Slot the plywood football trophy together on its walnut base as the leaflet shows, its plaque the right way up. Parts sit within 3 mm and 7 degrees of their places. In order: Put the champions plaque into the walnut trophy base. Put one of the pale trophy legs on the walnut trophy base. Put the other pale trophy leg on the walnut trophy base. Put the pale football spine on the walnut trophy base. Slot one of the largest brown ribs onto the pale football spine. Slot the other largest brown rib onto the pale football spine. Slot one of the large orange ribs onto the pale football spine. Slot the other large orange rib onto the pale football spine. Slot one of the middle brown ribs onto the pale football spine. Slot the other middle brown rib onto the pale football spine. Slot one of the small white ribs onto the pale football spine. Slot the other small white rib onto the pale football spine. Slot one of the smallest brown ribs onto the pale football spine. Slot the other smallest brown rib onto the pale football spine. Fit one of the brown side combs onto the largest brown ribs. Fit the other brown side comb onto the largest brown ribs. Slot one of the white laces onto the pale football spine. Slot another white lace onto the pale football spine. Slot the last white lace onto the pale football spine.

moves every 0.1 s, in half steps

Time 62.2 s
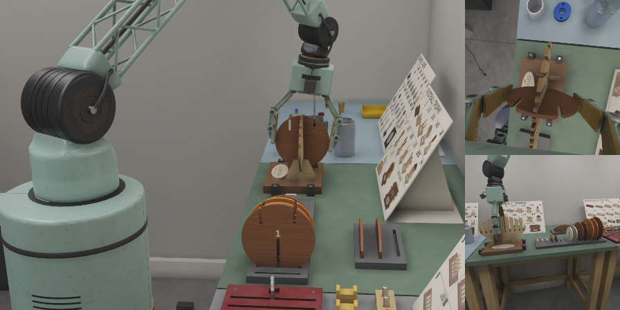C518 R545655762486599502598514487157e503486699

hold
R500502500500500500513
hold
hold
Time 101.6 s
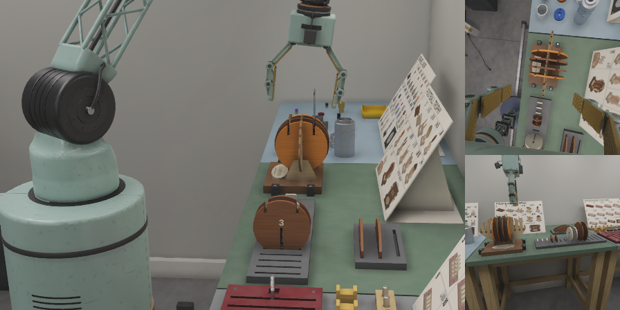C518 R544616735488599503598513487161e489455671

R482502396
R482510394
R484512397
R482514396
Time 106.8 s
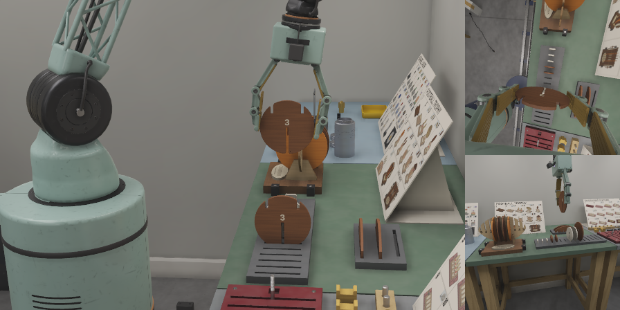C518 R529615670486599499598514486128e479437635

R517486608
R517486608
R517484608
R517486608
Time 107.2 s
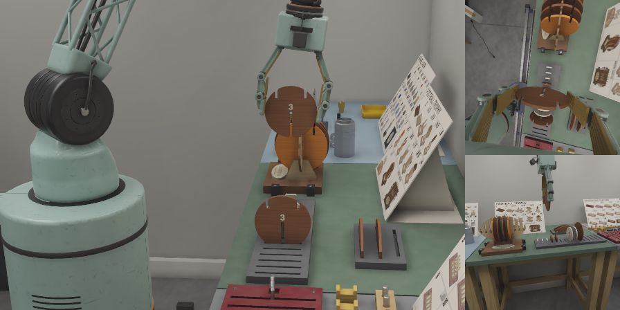C518 R533612693486599499598514486128e480440645

R518486606
R518486606
R517486608
R519486608
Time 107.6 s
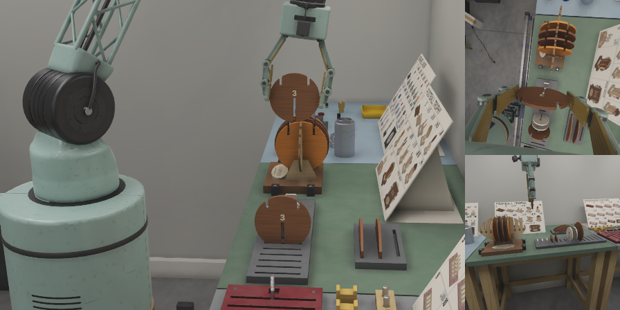C518 R537608716486599499598514486128e482445657

R518486606
R517486608
R517488608
R517488608
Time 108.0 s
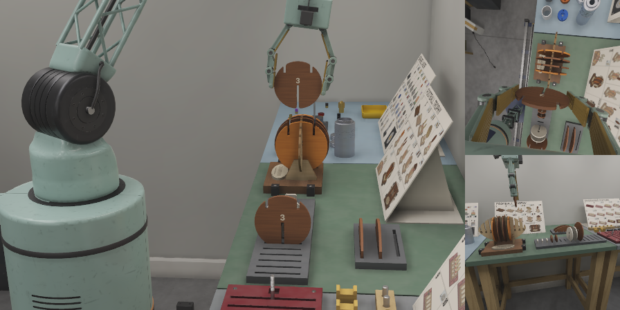C518 R541604739486599500598514486128e485452669

R517486608
R518488606
R518490606
R516496603
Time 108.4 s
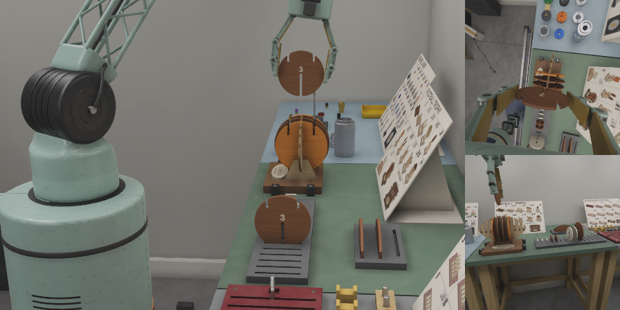C518 R545601762486599500598514486128e488461682

R514516590
R512538571
R509560546
R504568526
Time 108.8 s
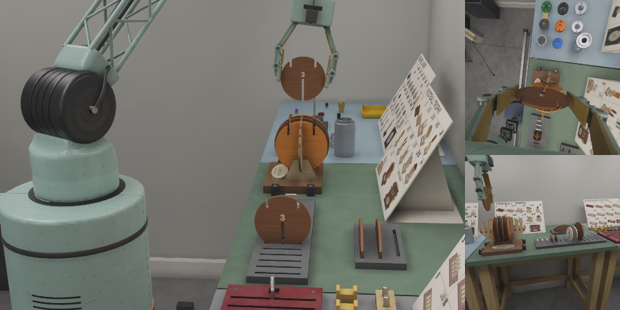C518 R548610775485599500598515487128e492473693

R499554510
R499534502
R500514500
hold
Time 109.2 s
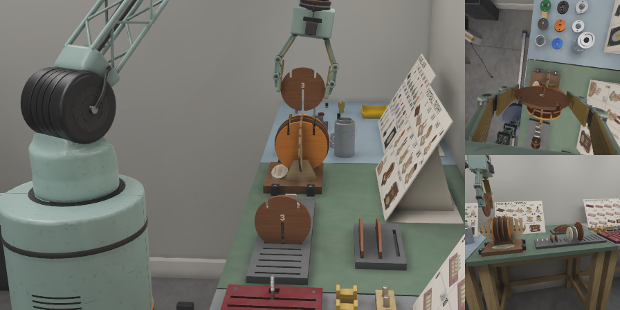C518 R548617776486599502598514487128e494475695

hold
hold
R500508500
R500516500499500498500
R500520500
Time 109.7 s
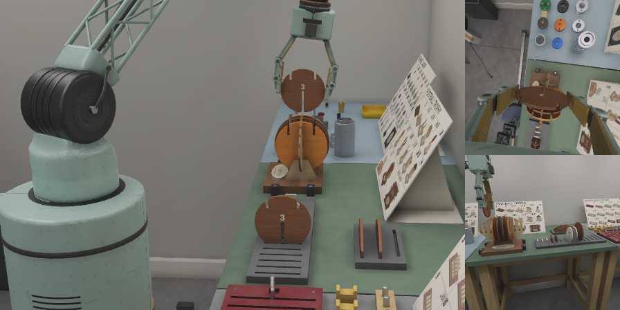C518 R548618776486599501598514487128e494476695

R500520500
R501528498
R500538500
R500550500
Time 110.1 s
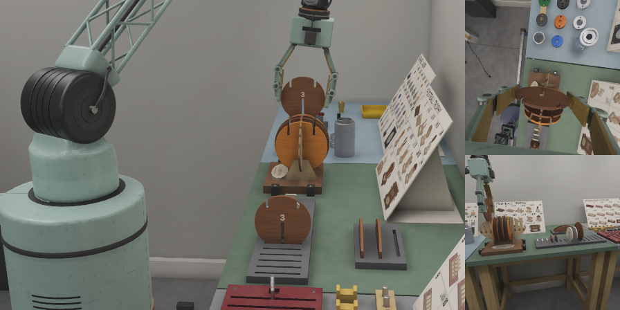C518 R548625776487599501598513487128e495478697

R500556500
R500560500
R500560500
R500560500
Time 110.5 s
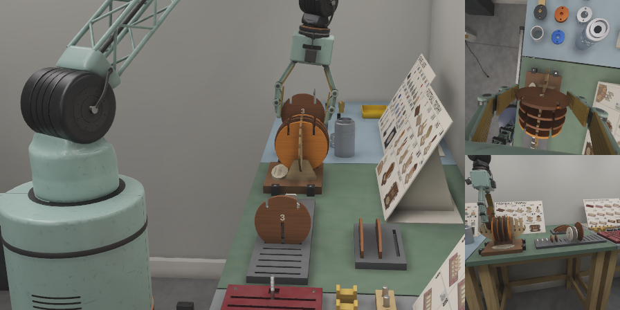C518 R548638776487599500598513487128e498485701

R501556498
R500556500
R500550500
R500536500
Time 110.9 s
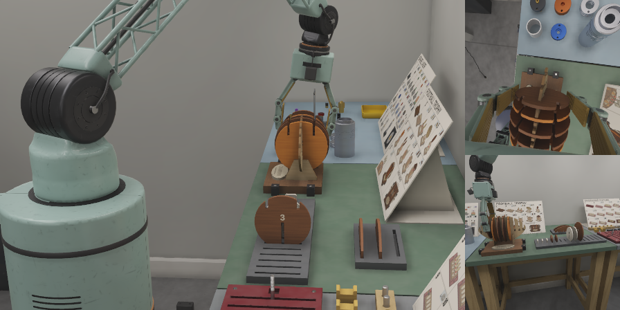C518 R548650776487599501598513487128e501491705

R501522498
R500508500
R500502500
hold
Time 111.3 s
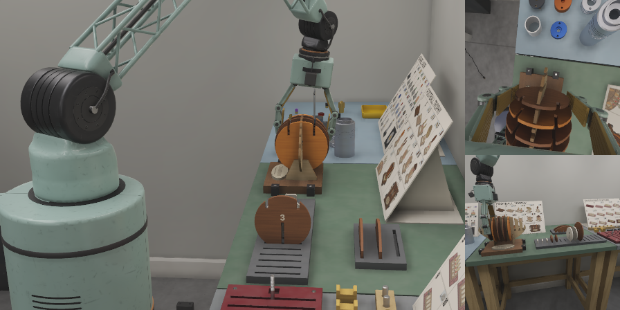C518 R548653776487599501598513486128e502492705

hold
R500500500
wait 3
R500500500500500500514
hold
hold
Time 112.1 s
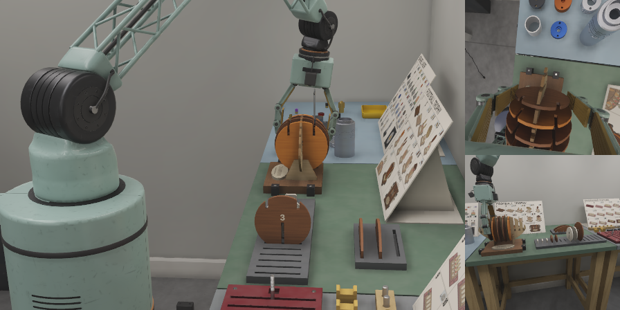C518 R548653776487599501598513487138e502492705

hold
hold
hold
R502496501
R502488501
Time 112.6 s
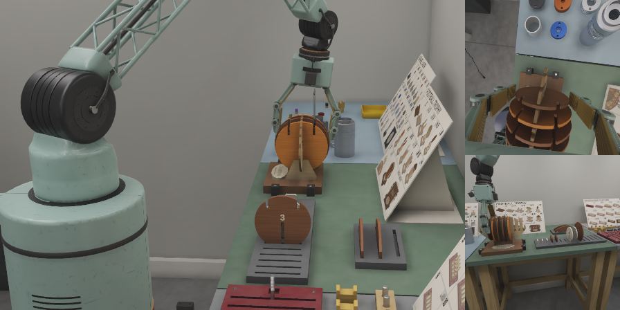C518 R548652776487599501598513487143e502492705

R502470499
R504446499
R509422498
R507406498
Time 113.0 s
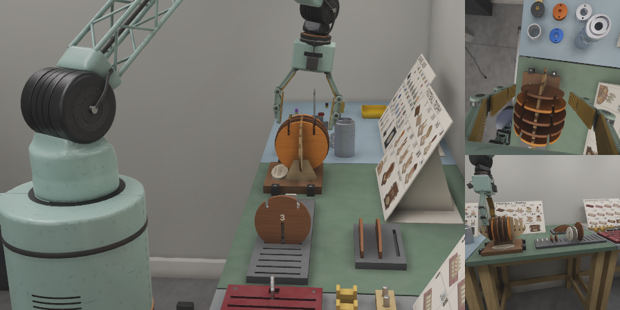C518 R549638775487599502598513487143e500486701

R504398493
R499404479
R496424460
R489452433
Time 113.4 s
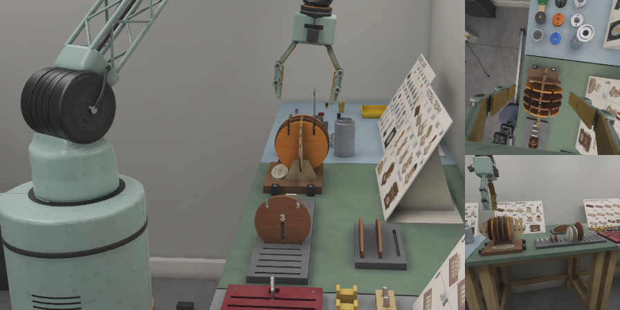C518 R549620769488599502598512487143e495474693

R486478412
R483496398
R482506394
R481508392
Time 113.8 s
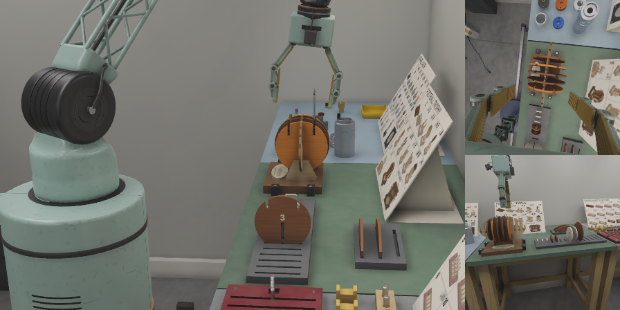C518 R545619747488599503598512486143e491462680

R483508392
R483508392
R483508392
R481508390
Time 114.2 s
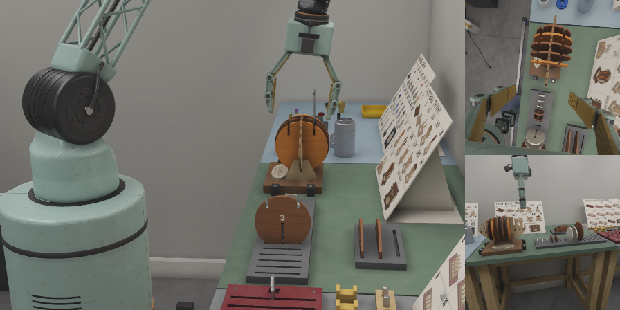C518 R541621723488599503598513487143e489453667

R481508392
R483510392495500503500
R483510392
R482508394
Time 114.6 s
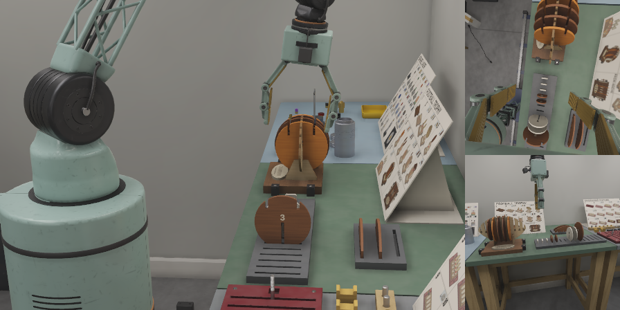C518 R537623699487599503598513486143e488447655

R480508394
R483508392
R483510392
R481508392
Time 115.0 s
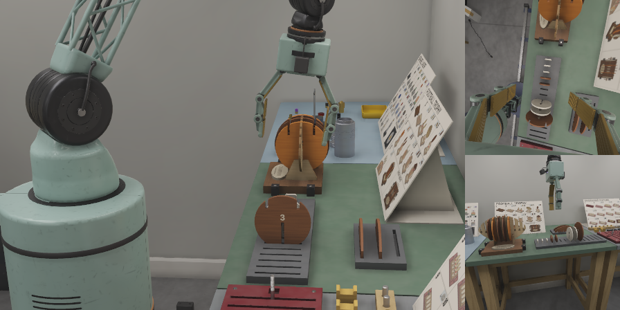C518 R532624676487599503598514486143e487442642

R483508392496498501500
R481510390
R483516392496500501500
R483530398
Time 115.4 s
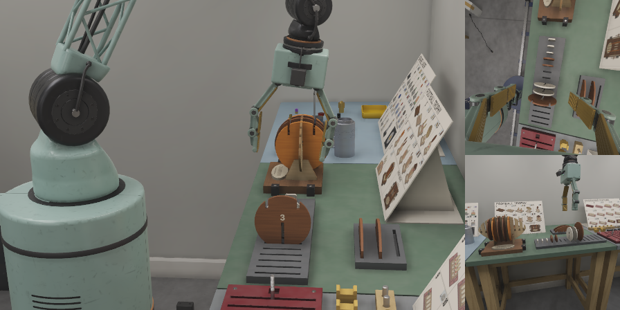C518 R528627652487599504598514487143e487439630

R484550409
R487574431
R489592454
R491604477
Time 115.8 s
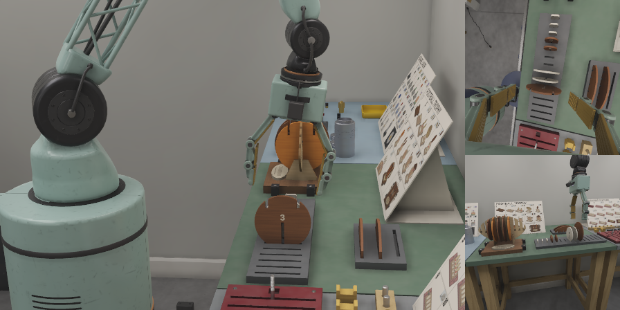C518 R526644639486599503598515487143e501446625

R492602492
R492592500
R492572500
R494548500
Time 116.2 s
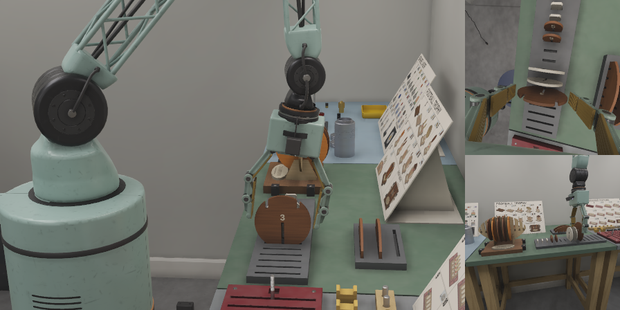C518 R524662638485599502598515487143e519461632

R496526501
R498510499
hold
R500500500
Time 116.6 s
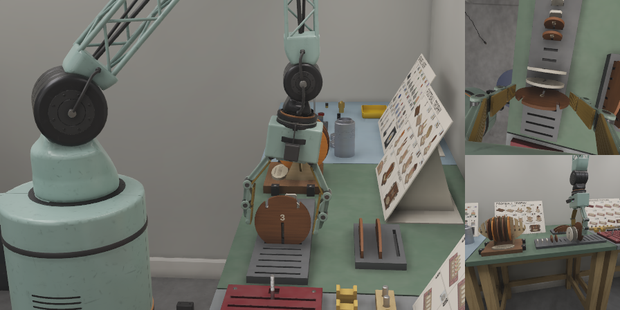C518 R524665638486599502598514487143e522464633

hold
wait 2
R500500500500500500460
R500500500500500500460
R500500500500500500460
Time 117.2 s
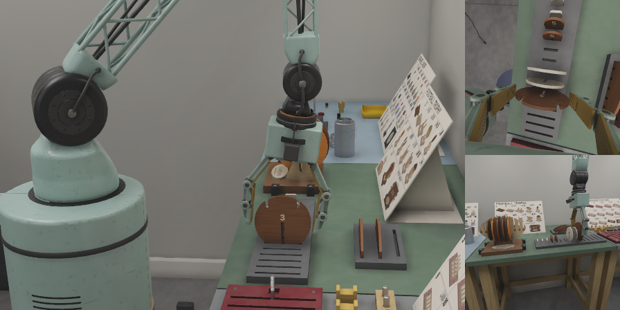C518 R524665638486599502598514487138e522464633

R500500500500500500460
R500500500500500500490
R500500500500500500490
R500496500500500500490
